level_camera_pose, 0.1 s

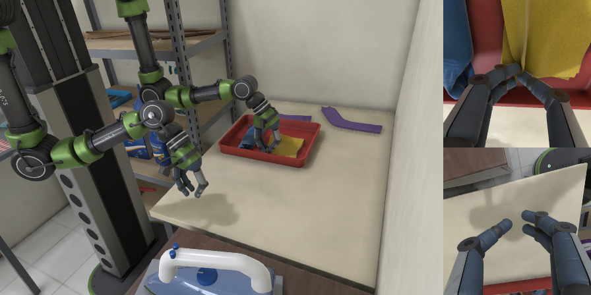R -139 531 640, 0 100 0, -81 0 59, 13, tips 0 -16 146, 12 15 147, -12 15 147. L 101 581 901, 0 100 0, 87 -1 -49, 0, tips 0 9 146, 12 -5 147, -12 -4 148. Base. Camera 592, -6 53 85, 99 11 0
R465633410500600500419500559013t500500500i500500500m500500500 L525645475500600500587499451000t500500500i500500500m500500500 B500500500

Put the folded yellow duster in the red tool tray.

R465633410500600500419500559014 L525644475501600500587499451000t500488495i500508496m500511495
